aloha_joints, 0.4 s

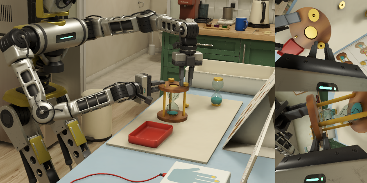R joints 33 7 -39 88 -93 35 35, 502 130 939, 31 95 0, 0 0 -100, 12. L joints 103 13 -106 43 -72 90 166, 600 150 963, 0 -1 -100, 68 74 0, 23. Torso joints 349. Base. Camera 1401 -1405 1451, -53 80 -29, 83 56 3
[1.798, 0.231, -1.850, 0.757, -1.251, 1.576, 2.895, 0.21, 0.575, 0.121, -0.689, 1.542, -1.622, 0.618, 0.608, 0.11, 0.349, 0.000, 0.000, 0.000]

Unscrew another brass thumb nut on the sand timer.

[1.794, 0.223, -1.849, 0.736, -1.248, 1.587, 2.885, 0.31, 0.574, 0.121, -0.689, 1.544, -1.621, 0.619, 0.608, 0.00, 0.349, 0.000, 0.000, 0.000]
